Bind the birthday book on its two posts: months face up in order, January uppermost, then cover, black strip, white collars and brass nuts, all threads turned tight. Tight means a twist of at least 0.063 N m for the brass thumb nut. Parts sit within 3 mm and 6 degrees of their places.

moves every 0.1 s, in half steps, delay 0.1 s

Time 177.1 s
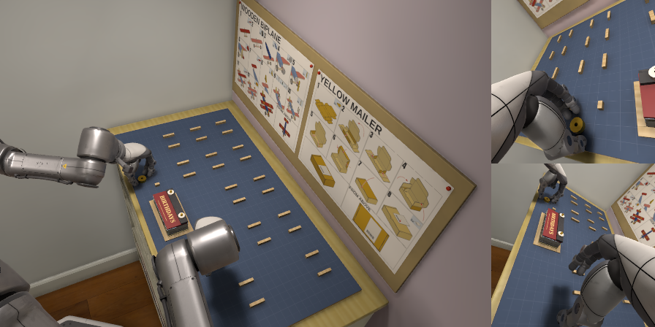C545 R489692366500600500491500600059t513514634i525589636m507589635r489544571e500623255 L436712442500600500452500412035t514475634i525424635m507424635r490457571e336677425

Rt501509500i500489500m500489500
Rt500504499i500497499m500497499
Rt500497500i500499500m500499500
Rt500499500i500498500m500498500
R497500499t500502500
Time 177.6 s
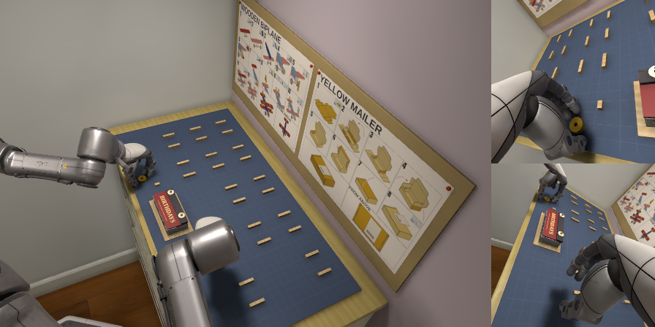C545 R489692366500600500491500600042t514521634i525579635m507579635r489544571e500623255 L436712442500600500452500412035t514475634i525424635m507424635r490457571e336677425

Rt501504500 Lt500498501i500503500m500503500
Rt500508499i500495499m500496499 Lt501496501i500505500m500505500
Rt502521495i499489497m500490497r500500497 Li500505500m500505500
Rt500499500i500501500m500501500r500500501 Lt501494500i500505500m500505500
Rt499494502r500500501 Lt501494500i500505500m500505500
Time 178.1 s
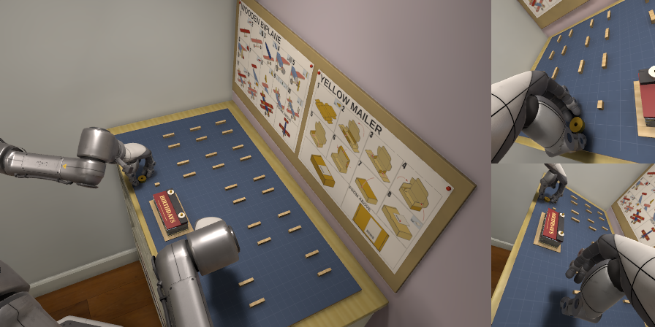C545 R489692366500600500491500600019t516535631i525570634m507571633r489544570e500623255 L436712442500600500452500412025t515471635i525429635m507430636r490457571e336677425

Rm500506502 Lt501495500i500505500m500505500
Lt501495500i500505500m500506500
Rt500499500 Lt500498499i500501499m500501499
Lt501492498i500502499m500502498r500500499
L498500501t501487496i499504498m500504497r500500497
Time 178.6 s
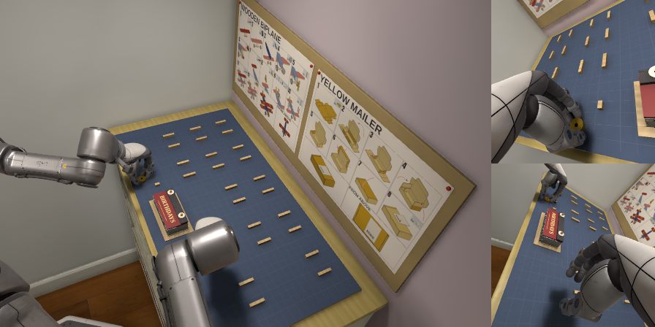C545 R489692366500600500491500600035t514525634i525576635m507577635r489544571e500623255 L436712442500600500452500412018t516467635i526433635m507433635r490457571e336677425

L498496501500502500500t501486496i499506498m500507497
L499484498t501487496i499507498r500500497
L506470490t501488496r500500497
L519456475500504500500t501488497r500500497
L533450459500506500500t501488497r500500497
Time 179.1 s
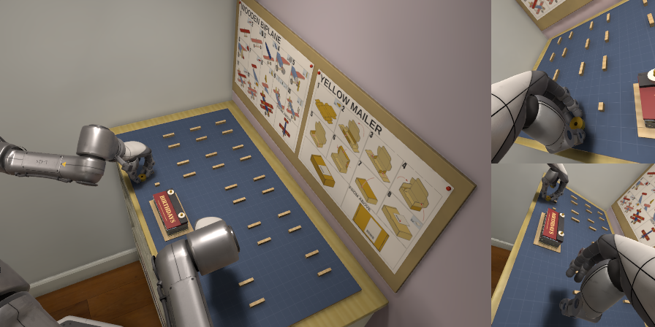C545 R489692366500600500491500600035t514525634i525576635m507577635r489544571e500623255 L437708441500600500451500413016t516466634i526433635m507433635r490457567e339677425

L547450443500508500500t501488497r500500497
L558456433500510500500t501487496r500499497e579508487
L562464426500512500500t501487496r500499497e582504485
L562472424500514500500t501487496e580504477
L564478423500514500500t501487496r499499498e579502469
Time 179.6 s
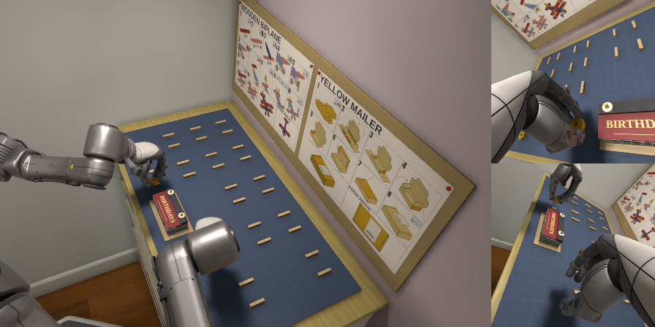C545 R490692366500600500491500600035t514525634i525576635m507577635r489544571e500623255 L452697424500600500443500418016t516466634i526434635m507433635r490456562e359679420

L562486426500512500500t501487496e572498470
L554494435499510498500t501487497r500498499e561496474
L543500447499508498500t501488497e545496478
L527506464499506498500t501487496m499506498r500499500
L512508480t501487496
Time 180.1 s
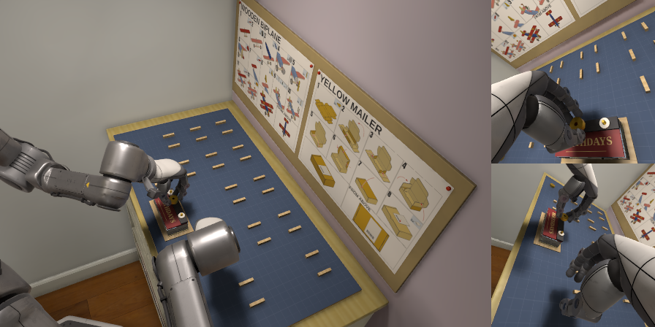C545 R490692365500600500491500600035t514525634i525576635m507577635r489544571e500623255 L467695407500600501436501424016t516466634i526434635m507433635r489453560e373678413

hold
Lt501488496
Lt501488496
L498498501t501488496
L501498497t501488497
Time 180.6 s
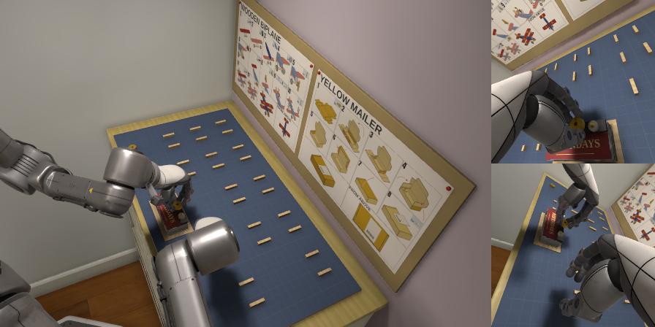C545 R489692366500600500491500600035t514525634i525576635m507577635r489544571e500623255 L468697406500600500435501424016t516466634i526433635m506433635r489453560e373679413

L506498490500502500500t501488497
L508500485t501488497
L508504485t501487496
L507508487t501487496
L502506495t501487496
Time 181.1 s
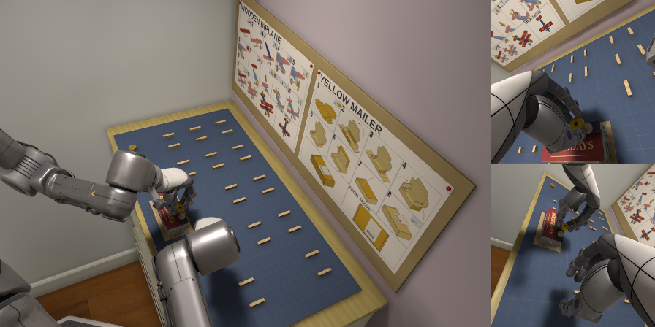C545 R490692365500600500491500600035t514525634i525576635m507577635r489544571e500623255 L470698402500600501434500425016t516466634i526433635m506433635r489453560e376678411

L498504501t501488497
L496506502t501488497
L498506501t501488497
L498506501t501487496
L498504501t501488496
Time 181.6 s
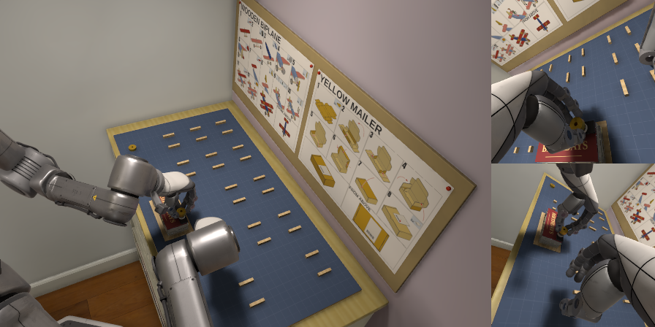C545 R489692366500600500491500600035t514525634i525576635m507577635r489544571e500623255 L471699402500600501434500425016t516466634i526433635m506434635r489453560e375679410

L496502502t501487496
Lt501487496
R498498501 Lt501487497
Lt501488497
L496500502498516501500t501487497
L496500502498556501500t501487496e479488573
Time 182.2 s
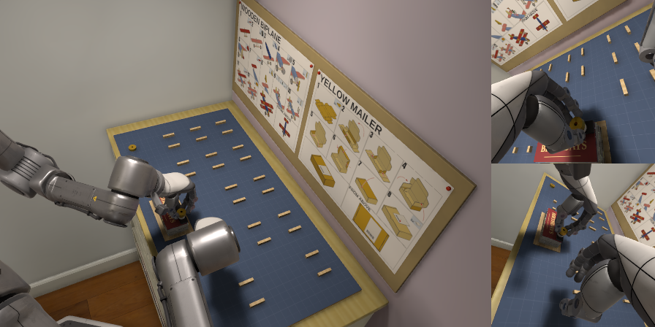C545 R490692365500600500491500600035t514525634i525576635m507577635r489544571e500623255 L471700402500600500434500425016t516466634i526434635m506434635r489453560e374678412

L496502502500594500500t501487496
L496502502500608500500t501487496i498506498
L496500502497610499500t500487496e484440642
L498500501497610499500t500488496
L498500501497610499500t500488496i499507498
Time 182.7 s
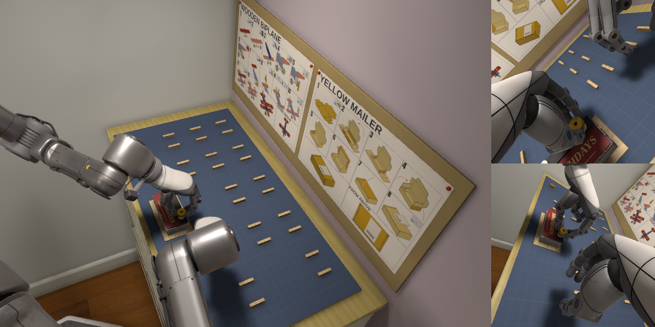C545 R489692366501600500491500600035t514525634i525576635m507577635r489544571e500623255 L471700402500600501400500501016t516466634i525433635m506434635r489453560e369666445

L498500501498610501500t500487496
L496500502498610501500t500487497
L496500502496610502500t500487497
L498500501496608502500t500487497e599388544
L498500501498608501500t500487496
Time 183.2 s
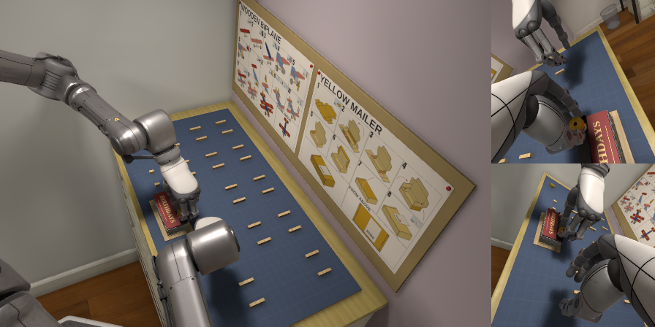C545 R490692366501600500491500600035t514525634i525576635m507577635r489544571e500623255 L471700403500600501447499585016t516466634i526433635m506434635r489453560e387636469

L498498501498594501500t500487496
L498498501496554502500t500487496
Lt500488496
Lt500487496
Lt500488496
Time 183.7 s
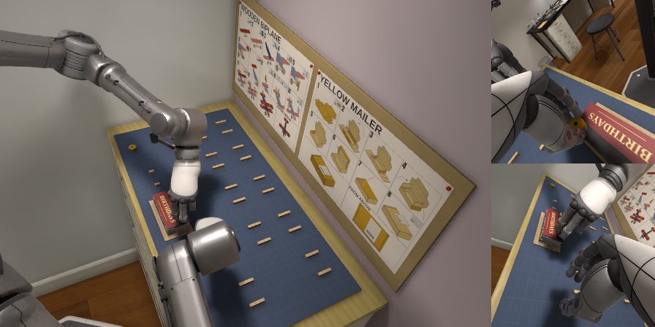C545 R490692366500600500491500600035t514525634i525576635m507577635r489544571e500623255 L471700403501600500497500600016t516466634i526433635m506434635r489453560e399629468

L497500499t500493498i499504499m500503499
Lt500499500i500501500m500501500
L497500499500496500500t500501500i500499500m500499500
L497500499500488500500
L496500502502470499500i500499500m500499500
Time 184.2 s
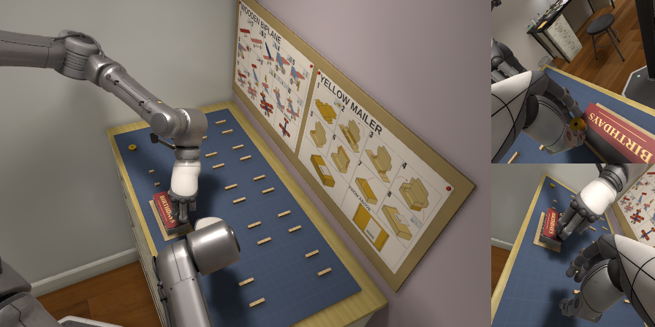C545 R490692365500600500491500600035t514525634i525576635m507577635r489544571e500623255 L471700402500600500495500600019t515468634i526433635m506433635r489453560e398629468

L496500502502434499500t500500499i500498500m500498500
L496500500500406500500t499503500i500496500m500496500e418556506
L493498499499394498500t499507500i500492500m500491500r500502504
L495498498499392498500m500493500r500503507
L496498497501390497500i500496500r500503507e419624420
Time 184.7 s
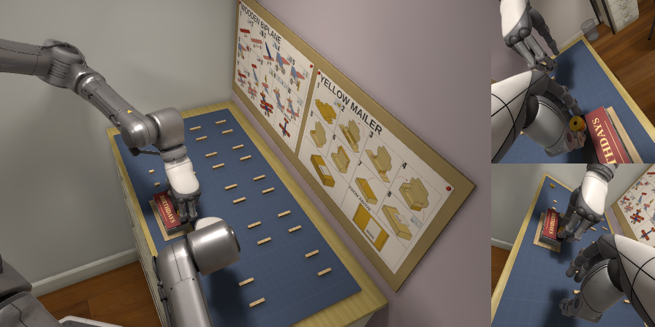C545 R489692366500600500491500600035t514525634i525576635m507577635r489544571e500622255 L471700403499600500431499572031t515473634i526425635m506426635r489455563e379645466

L499500498501392497500r500501506
L499500498501392497500r500500504
L497500499504390498500
L497500499504390498500
L496500497504390498500r500500501e523560359
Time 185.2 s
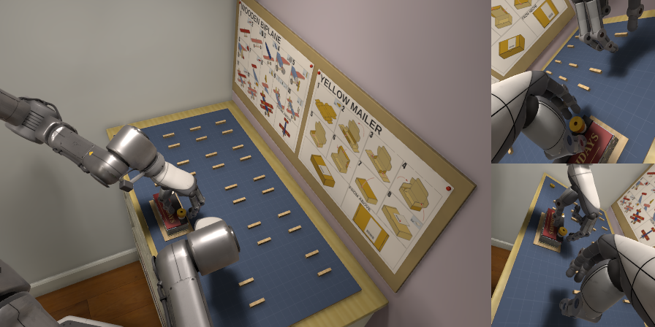C545 R490692365500600500491500600035t514525634i525576635m507577635r489544571e500622255 L471700403500600499404500472035t514475634i526423635m506424635r489457571e370672434

L496500497503392501500
L499498498503392501500
L498500496503392501500e565506380
L496494497503408501500e567490428
L494482501503450501500
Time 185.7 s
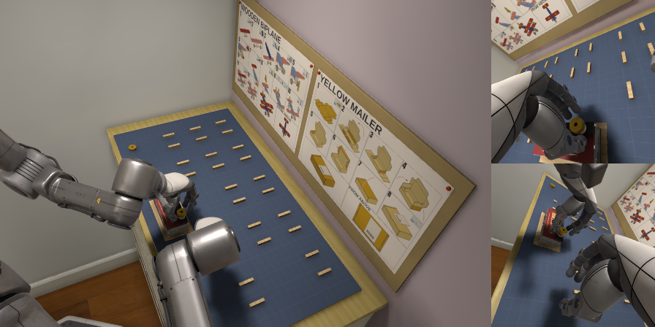C545 R490692365500600500491500600035t514525634i525576635m507577635r489544571e500623255 L471700402501600499460499408035t514475634i526423635m506424635r489457571e382678404

L490468507499490498500
L482458518496512491500e484502530
L473456527495522485500e461506551
L470466533495528480500
L471478535494530479500
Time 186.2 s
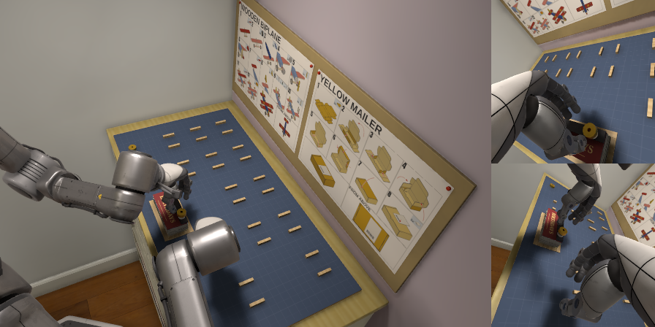C545 R489692366500600500491500600035t514525634i525576635m507577635r489544571e500623255 L467691406509599496462500407035t514475634i526423635m506424635r489457571e376678412

L471486535491530478500
L471490535491528478500e410502543
L469496536491528478500e405496543
L469498536491528478500
L469502536493530477500
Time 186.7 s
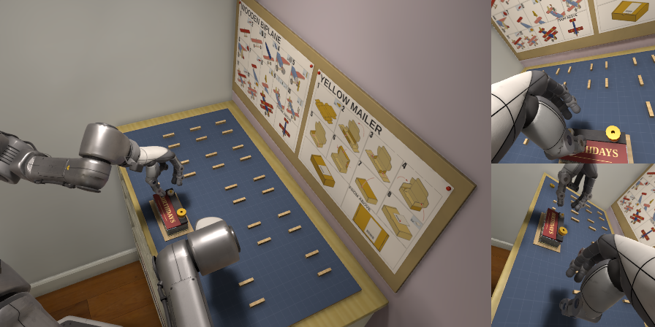C545 R490692365500600500491500600035t514525634i525576635m507577635r489544571e500623255 L460688416527595483437504422035t514475634i526423635m506424635r489457571e352678425

L469504536493530477500
L469506536491528478500
L471510537490528476500
L471512537490528476500
L471516537491528478500
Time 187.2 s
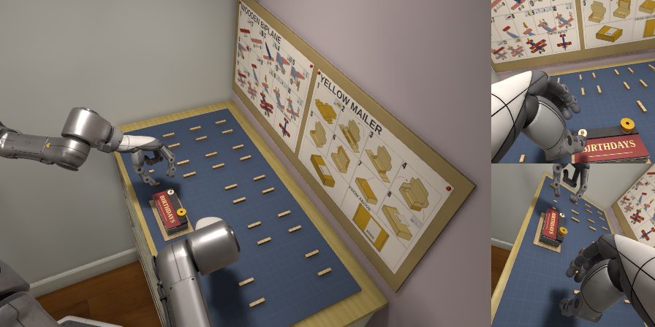C545 R489692366500600500491500600035t514525634i525576635m507577635r489544571e500622255 L453690424539586467420514441035t514475634i526423635m506424635r489457571e327668439

L471522537491530478500
L475526535492526479500
L480526528493518486500
R496498502 L486522516496510491500
R497498499 L500498500500500500500
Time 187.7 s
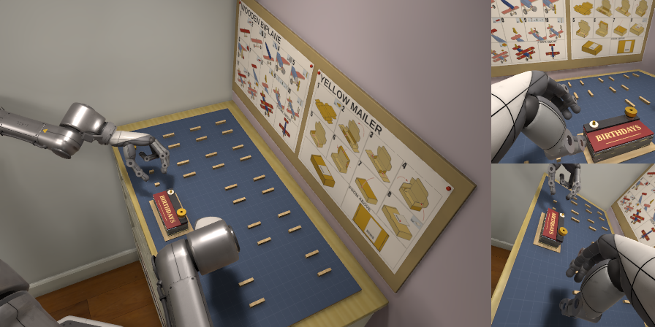C545 R490692366500600500491500600035t514525634i525576635m507577635r489544571e500623255 L449694430544578456414523455035t514475634i526423635m506424635r489457571e317658448

L497500499
hold
hold
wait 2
Le500518478
Le499536449
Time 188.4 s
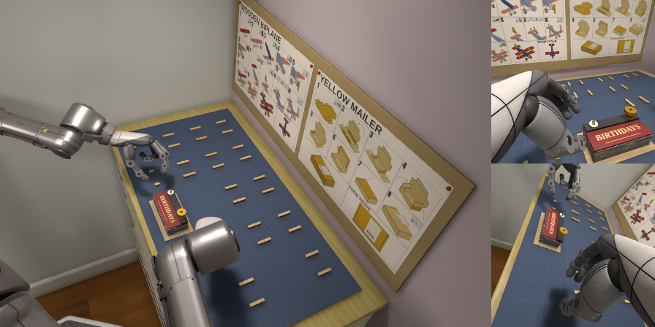C545 R489692366500600500491500600035t514525634i525576635m507577635r489544571e500623255 L449694430543578456413522455035t514475634i526423635m506424635r489457571e317659447

Le501546430
Le507550420
Le512550413
Le521548409
Le529548402
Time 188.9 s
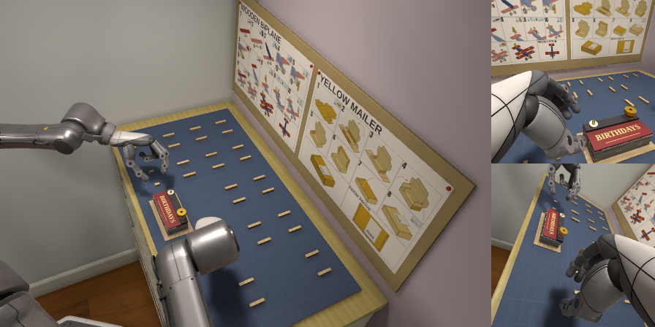C545 R489692366500600500491500600035t514525634i525576635m507577635r489544571e500623255 L449694430543578455413522455035t514475634i526423635m506424635r489457571e319672426

Le540546397
Le545538399
Le532520439
hold
hold
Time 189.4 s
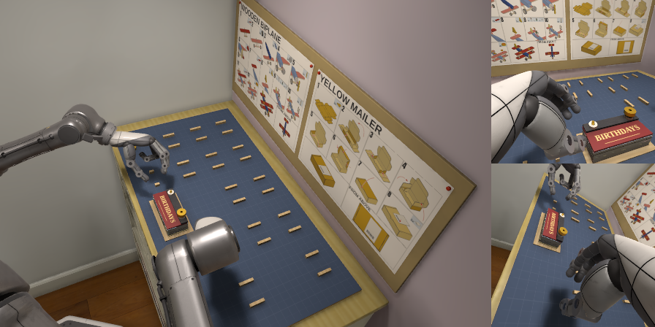C545 R490692365500600500491500600035t514525634i525576635m507577635r489544571e500623255 L449694430543578455413522455035t514475634i526423635m506424635r489457571e327679407

hold
hold
R494498510 L493498508499502498500t500498500i500503500m501503500
R487496522 L488498515500502496500t501495500i500507500m501506500
R478494540 L485500519500502496500t501492501i500509500m500509500
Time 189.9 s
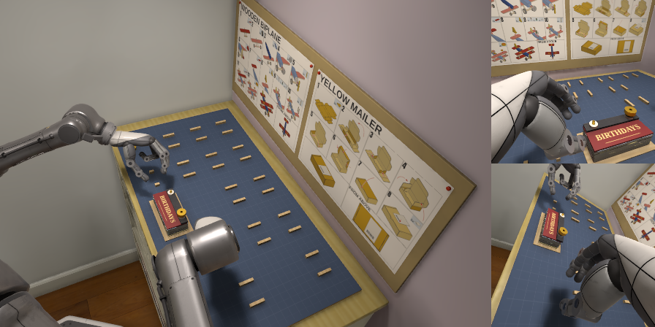C545 R488692368500600500491500600035t514525634i525576635m507577635r489544571e500624257 L448694431544578455413524456030t515473634i526426635m507427635r489457571e325678409

R469494558 L487502518498502496500t502490501i500510500m500510500
R461494573 L490502512t501491500i500505500m500505500
R456494585 L496500504t501496500i500505500m500504500
R453496589500500500500 Lt500498499i499502499
R454498586 Lt501492497i499505498m500505498r500500498
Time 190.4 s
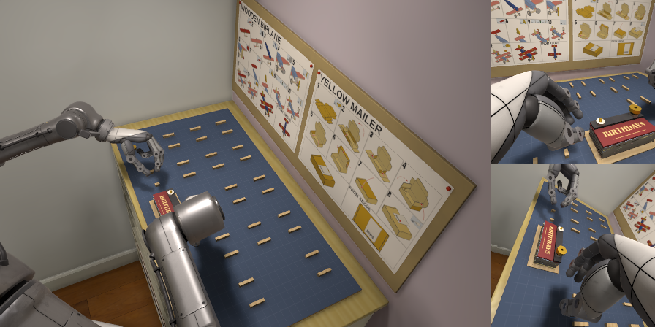C545 R480691385500600500491500600035t514525634i525576635m507577635r489544571e501636277 L446694434545577454413524457010t516463634i526436636m507436635r489457571e323677412

R458500577 Lt500499500i500501500m500501500r501500500
R464504565 Lt500494499i500503500m500503499r500500499
R475508544 Lt500490497i499505499m499505498r500500497
R486510525 Lt499503501i500499501m500499501r500500501
R493506508
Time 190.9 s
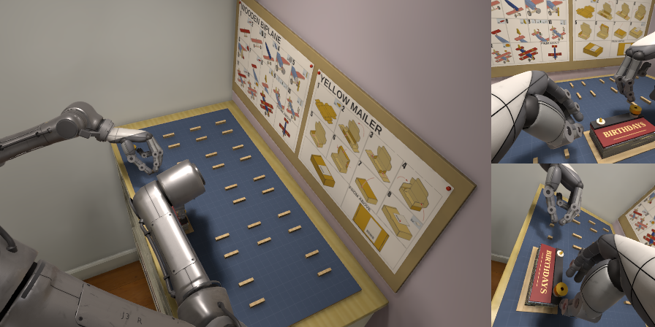C545 R471693402500600500491500600035t514525634i525576635m507577635r489544571e499643293 L446694434545577454413524457000t518454632i525441634m506442633r489457569e323677411

R497502499
hold
Lm500499500
hold
hold
hold
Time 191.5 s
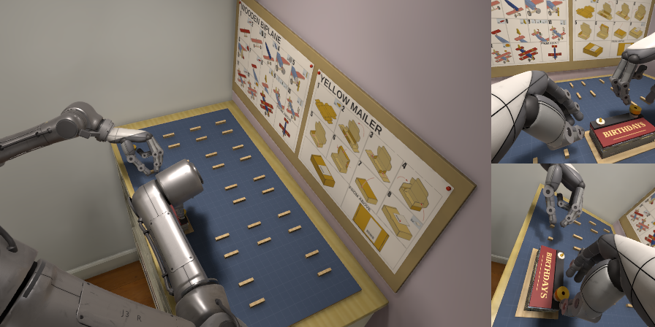C545 R470694403500600500491500600035t514525634i525576635m507577635r489544571e498644293 L446694434545577454413524457008t516462634i525438636m507437636r489457572e323677411

R501498497 L500500496
hold
hold
hold
R498512496
R498524496
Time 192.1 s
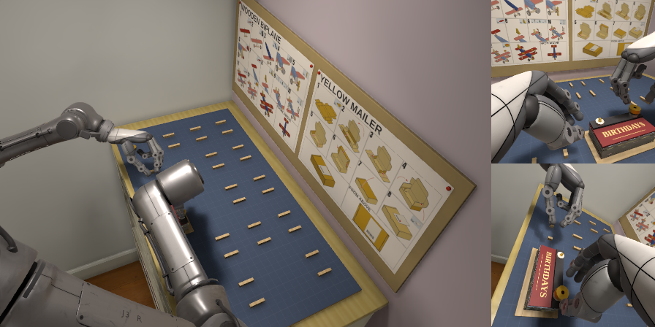C545 R471694402500600500491500600035t514525634i525576635m507577635r489544571e498644293 L447695433545577454413524457008t516462634i525438636m507437636r489457572e323677411

R498524496
R499520498
R499514498
R499508498
R499502498500500500500
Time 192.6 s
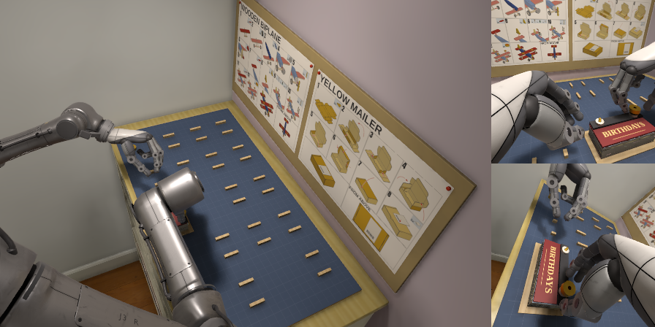C545 R471699402500600500491500600035t514525634i525576635m507577635r489544571e496646292 L447695433545577454413524457008t516462634i525438636m507437636r489457572e323677411

hold
hold
R498498501500458500500 L502498490
R498498501500416500500 L508500480
R502498499500400500500 L515504468
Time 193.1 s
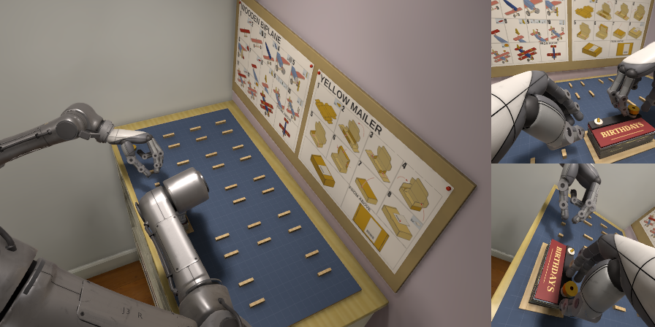C545 R470700402501600500462500592035t514525634i525576635m507577635r489544571e504636296 L447695431545577454413525457008t516462634i525438636m507437636r489457572e324678410

R504498498498402501500 L520508456
R504496498498402501500e532404600 L521512449
R500492500499398503500 L518516451
R494492501499396503500 L512518465
R494494501499396503500 L506518481
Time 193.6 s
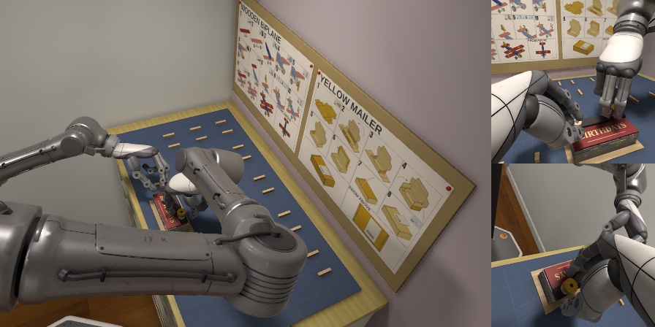C545 R471700402501600501403501526035t514525634i525576635m507577635r489544571e511615320 L453698420545577454413524457008t516462634i525438636m507437636r489457572e328680400

R494496501496396502500 L501518493e506504490
R496496500496396500500 L499518498e504502494
R496496500497396499500 L497514499e502500499
R496498500497396499500 L497512499e502500504
R496498500497396499500 L499510498e502500504
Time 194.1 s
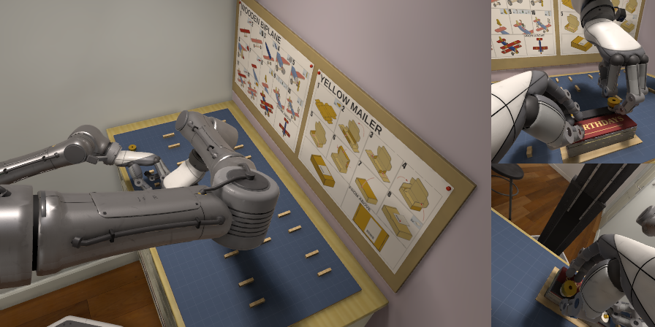C545 R471700403500600501428500430035t514525634i525576635m507577635r489544571e502614344 L453703420545577454413525457007t517461634i525438636m507437636r489457572e328681398

R497498499499396498500 L499508498e504500503
R499498498499394498500 L499508498e503502501
R499500498499396498500 L499508498500500500500
R499498498499396498500e478480540
R499498498499400498500 Lt499503501m500502500
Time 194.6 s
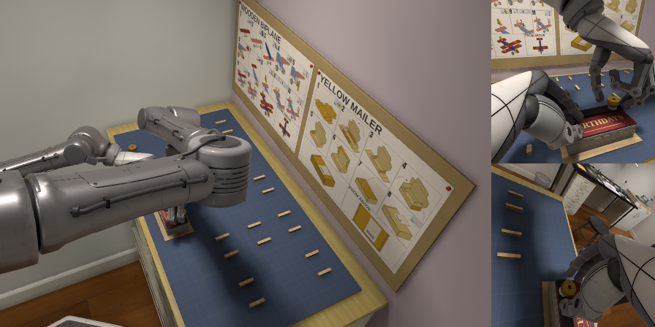C545 R471700403499600501506501400035t514525634i525576635m507577635r489544571e495610357 L453703420545576454414525456006t517460634i525438636m507436636r489457572e328681399

R499498498499434498500
R498498496499474498500 Lm499502499
Lt499504501
R501500497
Lt499505501
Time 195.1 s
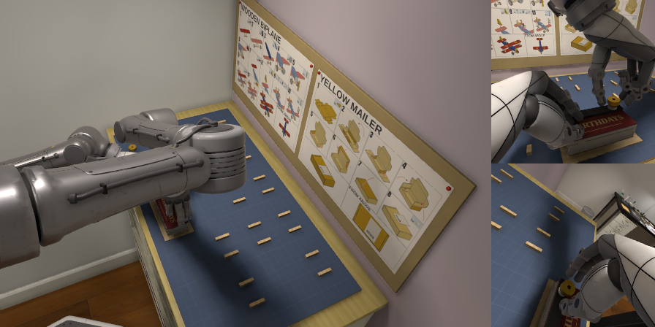C545 R470700402500600500534500406035t514525634i525576635m507577635r489544571e494608359 L453703420545576454413525457006t517460634i525438636m506437635r489457572e328681399

hold
Lt499505501
Rt501504500i500497500m500496500 Lm500502500
R499498498500502500500t501507500i500493500m500493500 Lt499506502
Rt501504500m500495500
R499500498500504500500t501504500m500495500 Lm500502500
R499500498500512500500t500503500i500496500m500496500 L501508497
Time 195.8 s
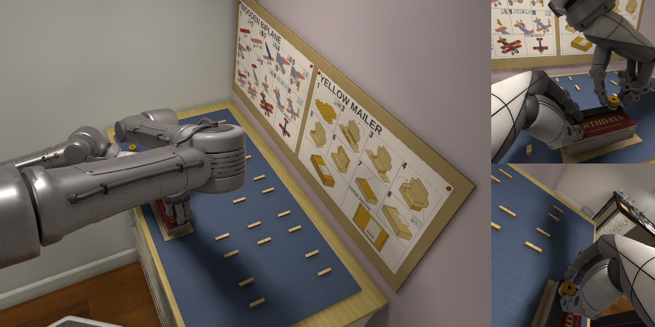C545 R470700402500600500533500406024t515530634i525570635m507571635r489544571e494609359 L453703420545576454414525457006t517460634i525438636m507437635r489457572e328681399

R500498500500520500500m500496500 Lt499507501
R502498499500546500500t500500499i501500500m500499500
R502498499500578500500t500505499i500498499m500498499r500500499e509514482 Lm500501499
R501500497501598502500t501510498i499496499m500496498r500500497
R501500497501604502500t501511497i499495498m500495497 Lt499507502
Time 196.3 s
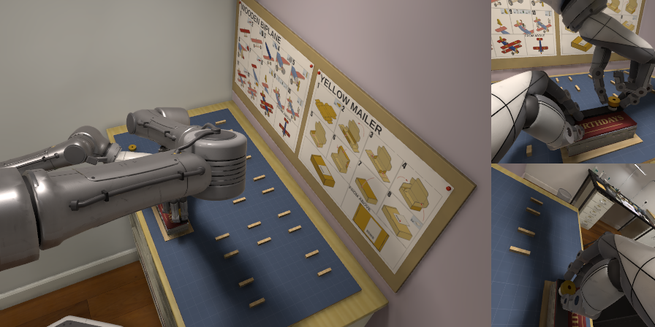C545 R470700403500600500490500401019t516533634i526568635m507567635r489544571e496612355 L453703420545576454414525456007t517461634i525438636m507438635r489457572e328681399

R501498497500608500500t501512497i499493498m500494498r500500497e529516447
R501498497500606500500t501511497r500500497
R501500497501606502500t501512497r500500497e538510425 Lm500499501
R500500496503606501500t501512497r500500497
R500498496503606501500t501512497i499495499r500501497
